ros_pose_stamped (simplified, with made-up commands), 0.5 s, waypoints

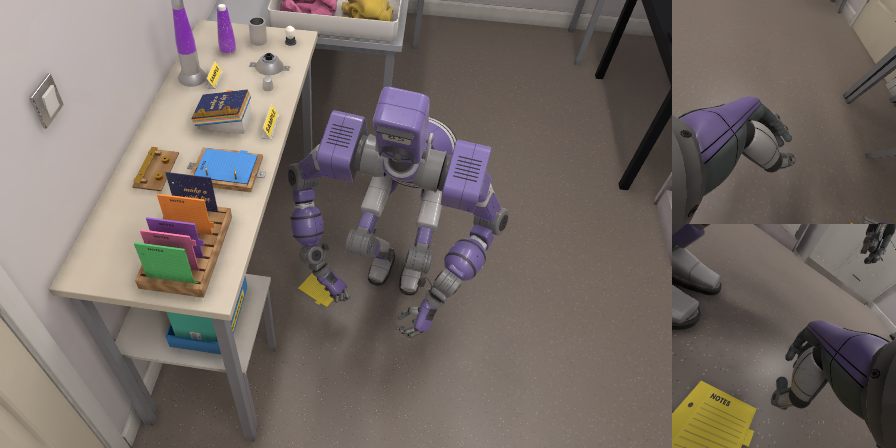R 252 -166 102, 0 2 -100, 32 95 2, 18, tips 17 24 107, 17 70 108, 6 43 74, -10 40 66. L 401 107 296, -7 -68 -73, -87 -31 38, 18, tips 15 -30 124, 23 -63 126, 6 -63 125, -10 -40 66. Base. Camera 1439 193 2012, -61 -19 -77, -32 95 2
right_pose: {position: {x: 0.2518, y: -0.1663, z: 0.1024}, orientation: {x: 0.161, y: 0.987, z: 0.009, w: 0.000}}
right_gripper: {position: 0.0180}
right_thumb: {thumb_x: 0.0165, thumb_y: 0.0237, thumb_z: 0.1067}
right_index: {index_x: 0.0168, index_y: 0.0701, index_z: 0.1082}
right_middle: {middle_x: 0.0062, middle_y: 0.0434, middle_z: 0.0740}
right_ring: {ring_x: -0.0097, ring_y: 0.0402, ring_z: 0.0660}
left_pose: {position: {x: 0.4009, y: 0.1070, z: 0.2957}, orientation: {x: 0.795, y: -0.480, z: 0.157, w: 0.336}}
left_gripper: {position: 0.0181}
left_thumb: {thumb_x: 0.0147, thumb_y: -0.0300, thumb_z: 0.1243}
left_index: {index_x: 0.0233, index_y: -0.0632, index_z: 0.1257}
left_middle: {middle_x: 0.0062, middle_y: -0.0631, middle_z: 0.1254}
left_ring: {ring_x: -0.0099, ring_y: -0.0401, ring_z: 0.0663}
base: {forward: 0.0000, left: 0.0000, turn_left: 0.000}

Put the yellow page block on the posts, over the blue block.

right_pose: {position: {x: 0.2518, y: -0.1663, z: 0.1022}, orientation: {x: 0.161, y: 0.987, z: 0.009, w: 0.000}}
right_gripper: {position: 0.0181}
right_thumb: {thumb_x: 0.0164, thumb_y: 0.0237, thumb_z: 0.1067}
right_index: {index_x: 0.0165, index_y: 0.0702, index_z: 0.1082}
right_middle: {middle_x: 0.0057, middle_y: 0.0435, middle_z: 0.0742}
right_ring: {ring_x: -0.0097, ring_y: 0.0399, ring_z: 0.0666}
left_pose: {position: {x: 0.4009, y: 0.1069, z: 0.2957}, orientation: {x: 0.795, y: -0.480, z: 0.157, w: 0.335}}
left_thumb: {thumb_x: 0.0148, thumb_y: -0.0299, thumb_z: 0.1243}
left_middle: {middle_x: 0.0061, middle_y: -0.0629, middle_z: 0.1254}
left_ring: {ring_x: -0.0099, ring_y: -0.0401, ring_z: 0.0664}
base: {forward: -0.0008, left: -0.0632, turn_left: 0.002}
